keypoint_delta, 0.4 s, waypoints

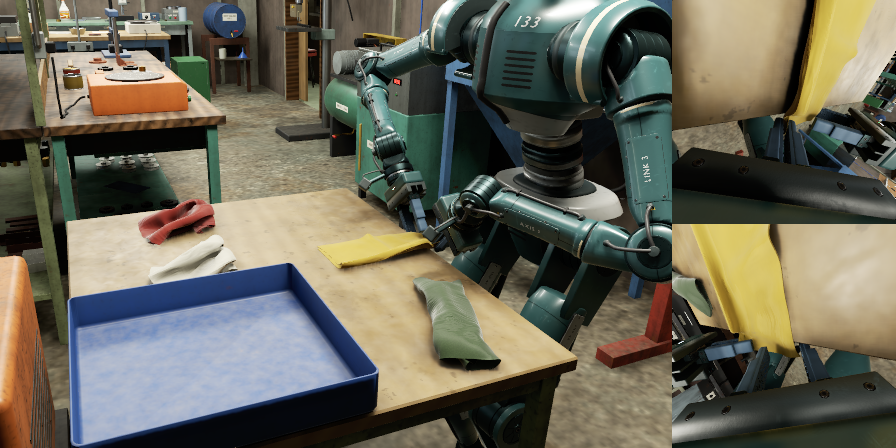R 188 510 1245, 27 74 -61, -29 67 68, 42. L 223 506 1164, -20 73 65, -35 -67 65, 4. Base. Camera 518, 1 37 93, 100 -2 0

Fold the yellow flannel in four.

R500501498501501500501501501 L500501500499499502502504496 B500500500
